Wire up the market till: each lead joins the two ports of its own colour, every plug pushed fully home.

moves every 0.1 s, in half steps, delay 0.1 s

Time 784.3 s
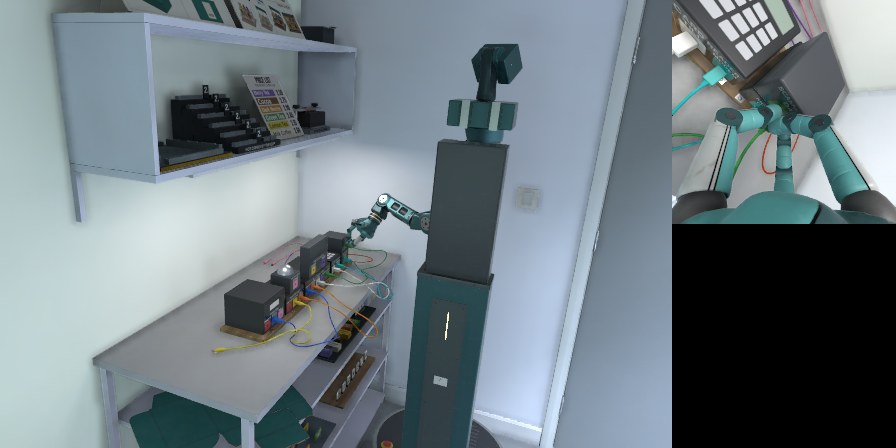C518 R518679754435569531508466594008t500488649i490494636m488507651e597637701

hold
R478502510
R476500512
hold
hold
hold
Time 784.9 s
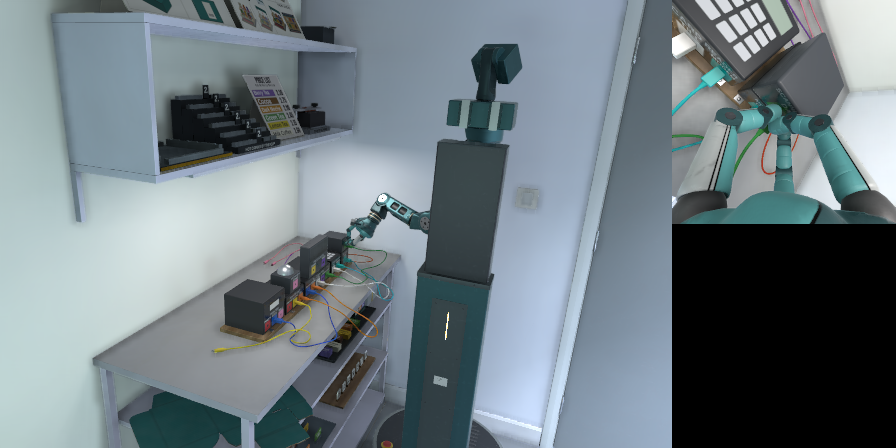C518 R517679754435570531508466594008t500488649i490494636m488507650e596637702

hold
R476500510
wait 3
R474500510
hold
hold
R486500508
R496500506
R504502502
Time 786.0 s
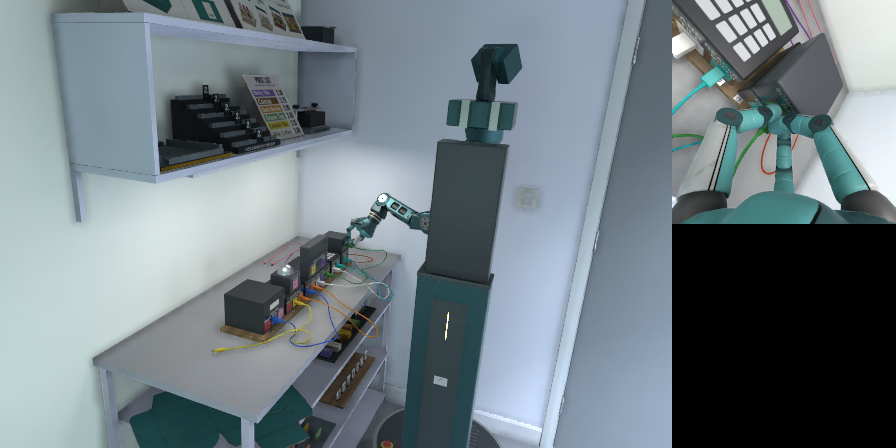C518 R517678754435569531508465594008t500488650i490494636m489507650e597637702

R510502498
R518502494
R528502490
R534506495500500498500t500520488i499500500
R534516505498498494500t500514493i504502505m517490488
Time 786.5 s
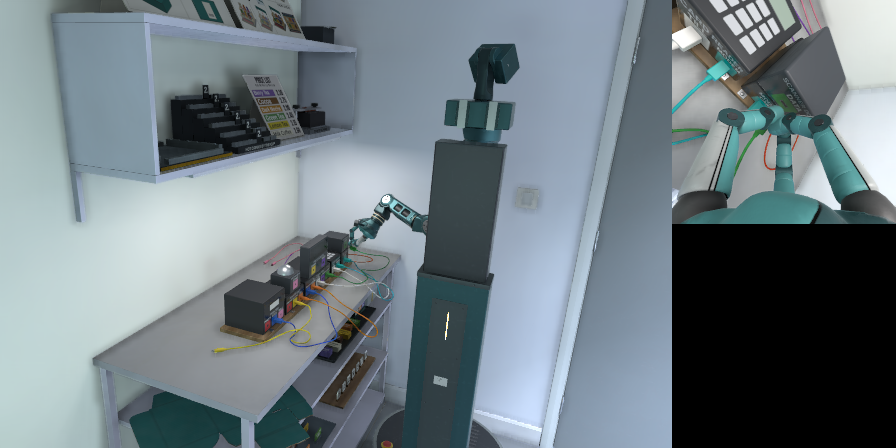C518 R523679753435569532508465593001t500492648i489493634m496502647e601640698

R532534521496498494500
R530550530496498494500t500493505i520512518m493504506
R518536522t500498504i518510518m496502505
Rt500502503i516509516m498501504
R502498500500500498500t500508500i511506511m505497500
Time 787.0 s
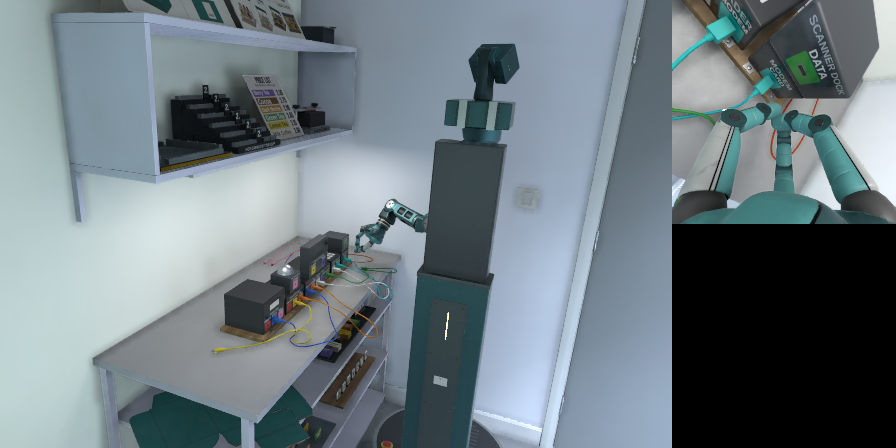C518 R529687758437572529506467594004t500487654i496498646m488507654e602638702

R500498498m508496498
Rt500511495i504502503m509495495
Rt500512495i503502502m509495495
hold
R506516506500500498500m509495495
